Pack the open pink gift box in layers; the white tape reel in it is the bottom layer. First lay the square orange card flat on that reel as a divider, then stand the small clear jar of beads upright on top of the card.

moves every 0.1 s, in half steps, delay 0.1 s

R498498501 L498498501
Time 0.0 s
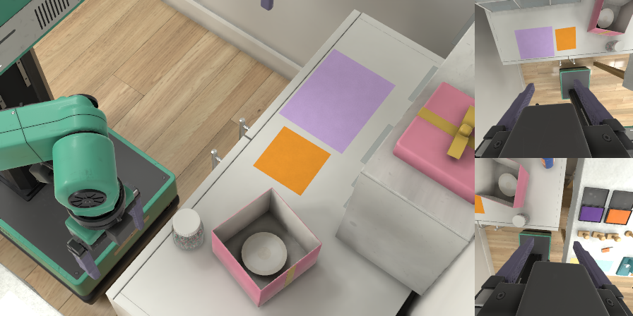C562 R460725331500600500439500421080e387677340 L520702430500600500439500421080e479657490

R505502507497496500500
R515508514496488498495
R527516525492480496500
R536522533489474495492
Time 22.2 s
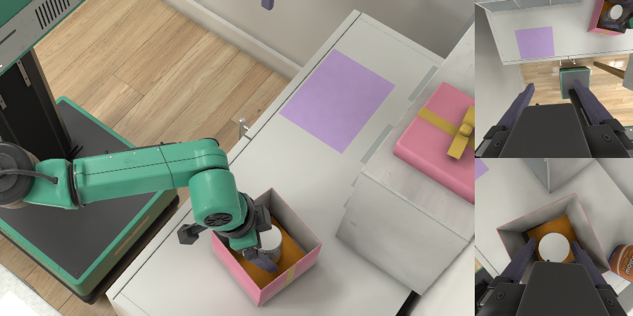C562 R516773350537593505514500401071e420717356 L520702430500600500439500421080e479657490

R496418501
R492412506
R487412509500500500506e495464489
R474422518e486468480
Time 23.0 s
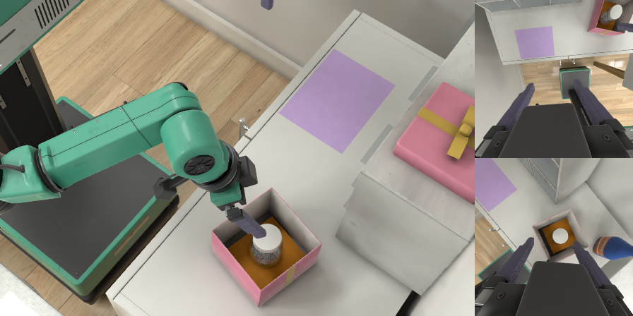C562 R509743356538593505514500401080e415707349 L520702430500600500439500421080e479657490

hold
hold
hold
hold
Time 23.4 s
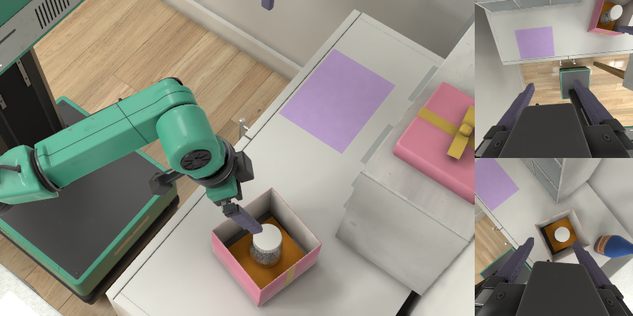C562 R508742356537593505514500401080e414706349 L520702430500600500439500421080e479657490

hold
hold
hold
hold
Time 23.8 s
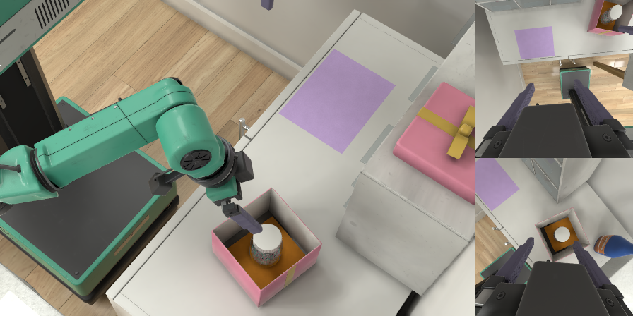C562 R508742356537593505514500401080e414706349 L520702430500600500439500421080e479657490

hold
hold
hold
hold
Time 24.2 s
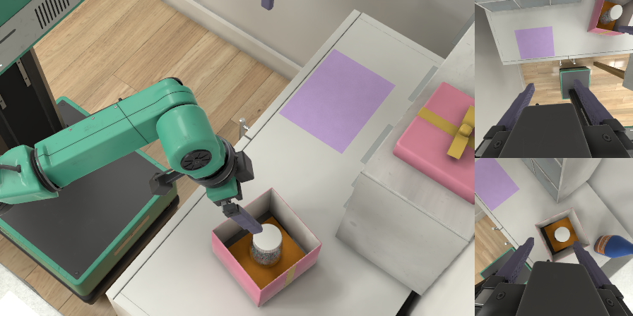C562 R508742356537593505514500401080e414706349 L520702430500600500439500421080e479657490

done
